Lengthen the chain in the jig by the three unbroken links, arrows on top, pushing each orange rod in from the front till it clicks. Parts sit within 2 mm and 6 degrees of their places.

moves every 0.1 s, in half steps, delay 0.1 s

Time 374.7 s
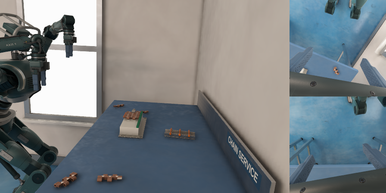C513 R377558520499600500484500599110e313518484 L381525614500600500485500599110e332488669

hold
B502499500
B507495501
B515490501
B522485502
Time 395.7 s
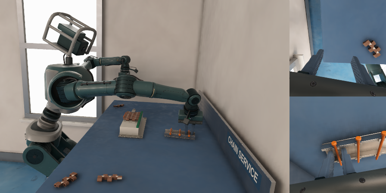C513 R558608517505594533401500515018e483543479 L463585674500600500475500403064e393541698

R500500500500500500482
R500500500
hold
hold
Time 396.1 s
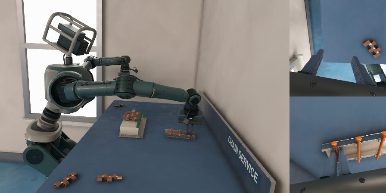C513 R558608517505594533401500516004e483543479 L463585674500600500475500403064e393541698

hold
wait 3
R494480500498490501500 L499506482500508500500
R487458499496474501500 L498514461500518500500
R475446501489446499500 L496522439500526500500
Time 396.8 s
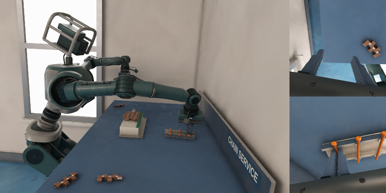C513 R557605517503594533400500510004e483541480 L463586671500600500471500404064e394540698

R460446498485422498500 L495528422500532500500
R444456499482410497500e491464505 L495532414500536500500
R433472498484408494500e481462484 L496532416499536498500
R429478499485408492500 L497536420499536498500
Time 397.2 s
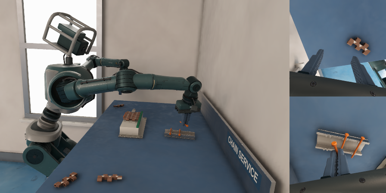C513 R547594516489597520412500453004e481534480 L462592654500600500448500414064e402537697

R429480499487408489500 L496542426500536500500e551478482
R432480500490408486500 L498542447500528500500e540486487
R434478500492408486500 L497536468498520501500e527498493
R434478501494408485500 L498522484
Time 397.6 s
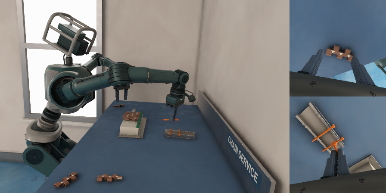C513 R534590516489599506456500410004e476530473 L461600641500600501431501428064e409534694

R437480503498412486500 L501508496499504498500
R447484502501426487500 L500500500
R459488503500446492500
R480494503499470496500
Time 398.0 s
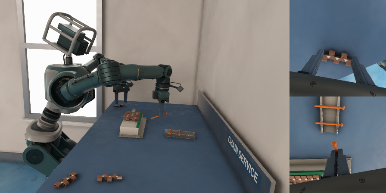C513 R521586516499600500519500402004e468528463 L461603639501600500427501432064e411534694

R494500502
hold
R500500500
L500502500500500500494
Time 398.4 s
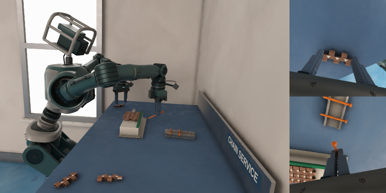C513 R518585517500600499532499405004e467529462 L461603639501600500427501431064e411534694

L499514498501498502500
L499526496
L501528498
L500524500
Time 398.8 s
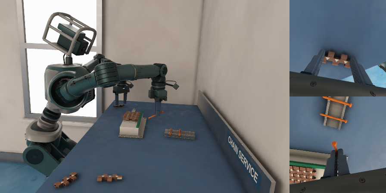C513 R518585517500600499532499405004e467529462 L461606639500600500428500431058e413535694

L500516500
L499508498498500501500
L500504500
hold
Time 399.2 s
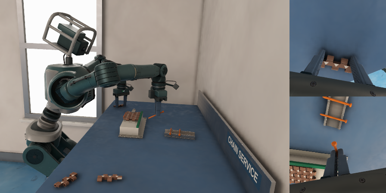C513 R518585517500600499532499405004e467529462 L461610639499600500428499431058e413536694

hold
L500500500500500500460
L500500500500500500460
L500500500500500500460
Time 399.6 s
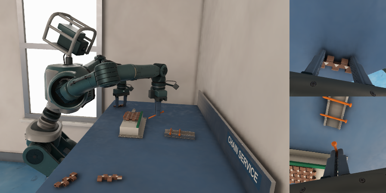C513 R518585517500600499532499405004e467529462 L461610639499600500428499431047e413536694

L500500500500500500490
L500500500500500500490
L500500500500500500490
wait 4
R489500513499480502500e502492508 L504476505500496500500
R479500531497456505500e509490516 L511450511500492500500
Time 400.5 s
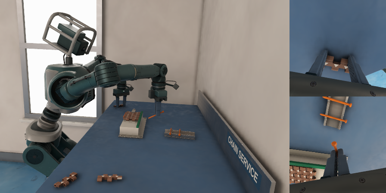C513 R518585517500600499534499406004e467529462 L461609639499600500428499431047e413536694

R469500546495434505500e518492526 L526432526500484500500
R463500556494418508500e522490535 L538424541502476499500
R461500561492410508500 L550428555502472499500
R461500561489410507500 L556442561500472500500
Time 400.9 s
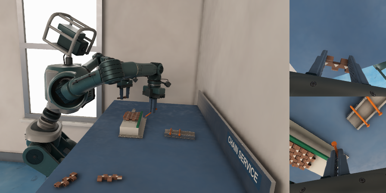C513 R511585528496600494577500436004e470526467 L468594646500600500439500421047e410533694

R461502561488410503500 L552454554500476500500
R463502562488410501500 L538468541502482499500
R464500560488410501500e519482553 L520484521
R465500561487410499500
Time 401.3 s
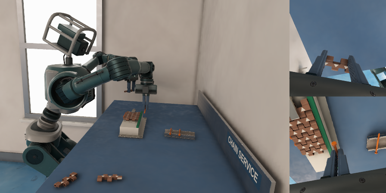C513 R502585543502599483600500509004e477523481 L478585656500600500452500412047e412530692

R465500561489410497500 L500500500
R466500563490412494500
R466500565492410492500e509488547
R466498565492410492500e506486544
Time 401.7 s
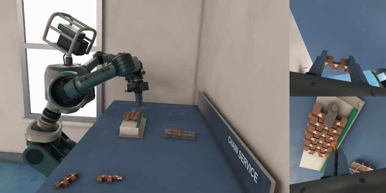C513 R495585555516597481577500564004e479521490 L478585656500600501452500412047e412530692

R468498565493412489500e505492540
R468500565495414489500e505496534
R472500555498428492500e503500526
R480500541498448494500
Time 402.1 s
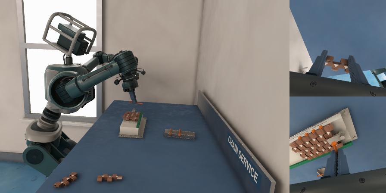C513 R487584570533594495515500599004e481519500 L478585656500600501452500412047e412530692

R489500522499472496500 L500500500500498500500
hold
hold
R500500500501500502500
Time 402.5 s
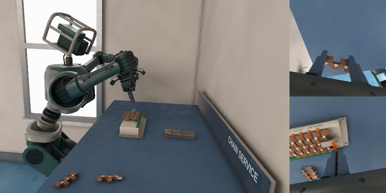C513 R486584573535594499503501600004e481519501 L478585656500600501453500412047e412530692

R500500500
R500500500500500500500
hold
B499499493
B498497482
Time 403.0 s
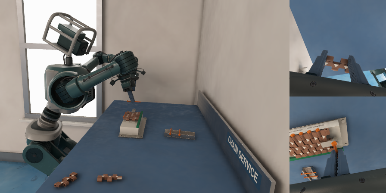C513 R486584573534594499502500600004e481520501 L478585656500600501453500412047e412530692

R501500498 B497495469
B495492457
B494490447
B493489439
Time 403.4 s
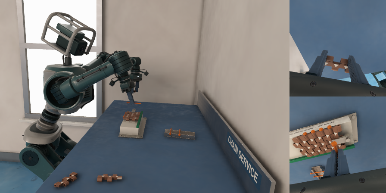C513 R485584560534594495513501599004e470520486 L486585643500600500444500417047e427530684

B493489433
B492488428
B492487426
B492487425
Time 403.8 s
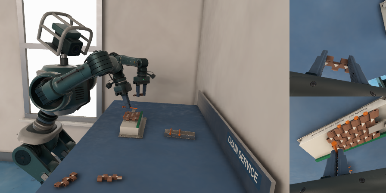C513 R481584537532594489531500595004e455520470 L497585620500600501430500429047e444530673

B492488429
B493488433
B494489440
B495491449
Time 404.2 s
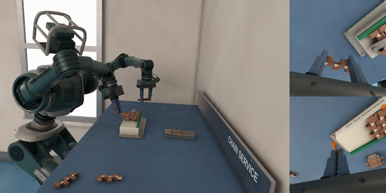C513 R469584509529594481553500585004e425520448 L505585585500600501414500448047e468530647

B496493460
B497495471
B498497483
hold
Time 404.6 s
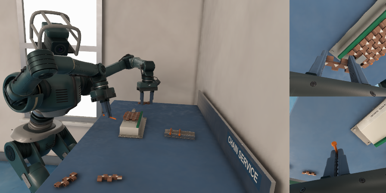C513 R461584498527594479562500578004e414520443 L505585569500600501409501458047e474530638

hold
hold
hold
hold
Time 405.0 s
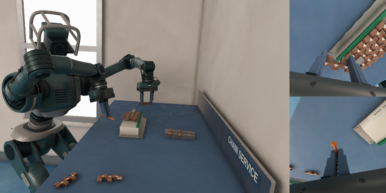C513 R461584497526594478563501578004e413520443 L505585568500600500409500459047e474530637

R501502526500490500500 L508500519500494500500
R501506556500480500500 L518500539500486500500
R501510581498472499500 L528500559500476500500
R501512598498464499500 L535500569500472500500
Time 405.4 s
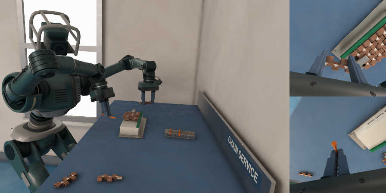C513 R461586508529594481552501585004e418520449 L509585576500600500414500450047e472533641

R501512608501460498500 L530500563500476500500
R500514610501460498500 L522500547500482500500
R500522603501460498500e538506569 L512500524
R500530593501460498500
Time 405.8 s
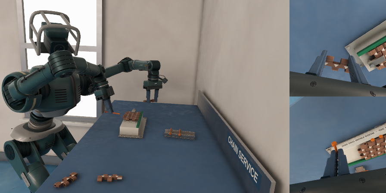C513 R461588529534594490528500596004e426521460 L514585586500600500421500438047e469537646

R501538568501468498500
R502542544500476500500
R500526520500488500500 L500500500
R499508504 L500500500
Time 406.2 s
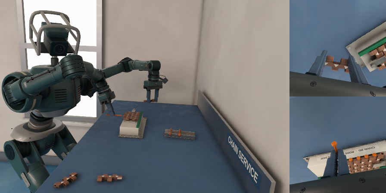C513 R461596542536593498506500600004e433525472 L514585586500600500421500439047e469537646

L500500500500498500500
hold
hold
R502508501499500502500
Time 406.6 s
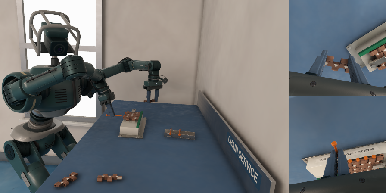C513 R461597542536593498506500600004e433525471 L514585586500600500422500438047e469537646

R505516504
R508516503500500503500
R509510502
R511504498
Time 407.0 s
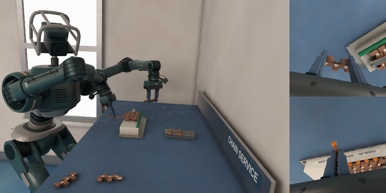C513 R462599543534594498506500600004e434527472 L514585586500600500422500438047e469537646

R512502497
R517500498
R520500500
R521500498
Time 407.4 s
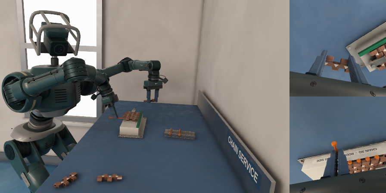C513 R465600542534594498506500600004e434528472 L514585586500600500422500438047e469537646

R521500498
R522500497
R521500498
R514500498
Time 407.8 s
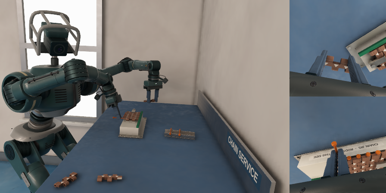C513 R471600542534594498506500600004e435529472 L514585586500600500422500438047e469537646

hold
hold
R500500500500500500513
hold
hold
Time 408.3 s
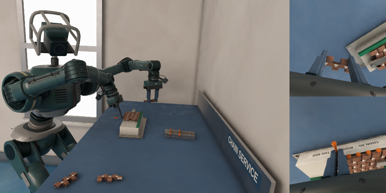C513 R471600542534594498506500600005e435529473 L514585586500600500422500438047e469537646

hold
R497500500499500502500
R483502502500500513500
R468502503502500524500
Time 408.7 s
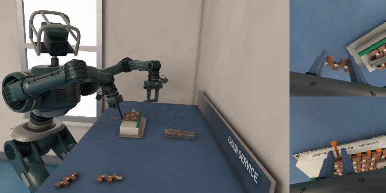C513 R470600542532595497506501600017e435530473 L514585586500600500422500438047e469537646

R460502503501500531500
R462502501501500531500
R460500503501500531500
R463500502503500530483
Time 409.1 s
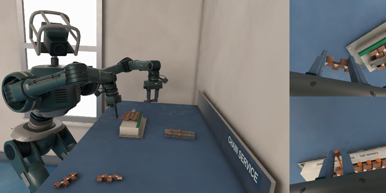C513 R463600542513599499506501600017e436532472 L514585586500600500422500438047e469537646

R476500502501500518500
hold
R500502500
R507502500
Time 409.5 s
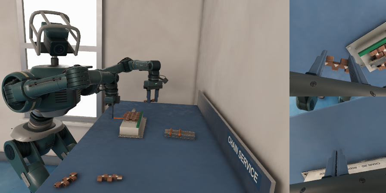C513 R458600543499600499506501600000e437535472 L514585586500600500422500438047e469537646

R516500499
R524500498
R527500498
R527500498
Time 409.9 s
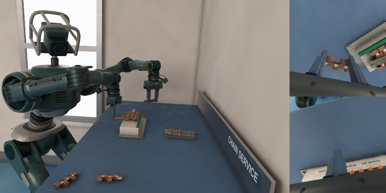C513 R462600542499600499506501600000e437536473 L514585586500600500422500438047e469537646

R527500498
R527500498
R528500499
R526500499
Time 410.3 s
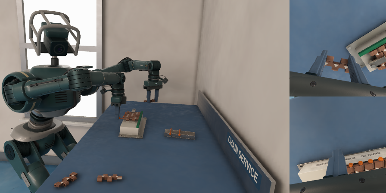C513 R467600542499600499506501600000e438537474 L514585586500600500422500438047e469537646

R520500500
R514500498
R511500498
R516500499
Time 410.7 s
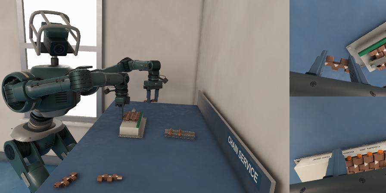C513 R471600542498600499505501600000e438538476 L514585586500600500422500438047e469537646

R520500497
R522500497
hold
hold
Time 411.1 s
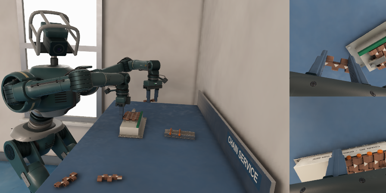C513 R471600542496600499505501600000e439538477 L513584586500600500422500438047e469537646

R508502499
R494498498
R486480495501506496500
R481458488501516498540 L498500496500502500500
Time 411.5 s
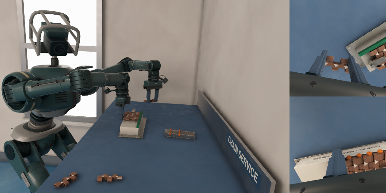C513 R471600542498600499506501600000e438537475 L514585586500600500422500438047e469537646

R482448464501538498540e476458462 L490498477500508500500
R481452436501560498540 L479500454500516500500e511480478
R480468414500570500540 L466502429500522500500e518472466
R476486402502572501540 L459502411500528500500e525470454
